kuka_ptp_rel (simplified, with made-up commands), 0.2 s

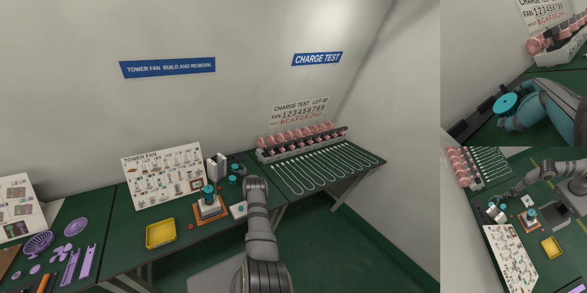R joints 26 82 -8 66 154 50 -78, 667 -236 34, 83 48 -27, 50 -87 0, 45, tips 13 10 105, 20 68 105, 5 68 105. Torso joints 569. Base. Camera 21 127 776, 75 -29 -60, -36 -93 0

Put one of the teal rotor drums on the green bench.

PTP_REL {A1 -0.70, A2 -0.66, A3 -0.63, A4 0.95, A5 0.34, A6 -1.45, A7 -1.24}
GRIP(30.4)
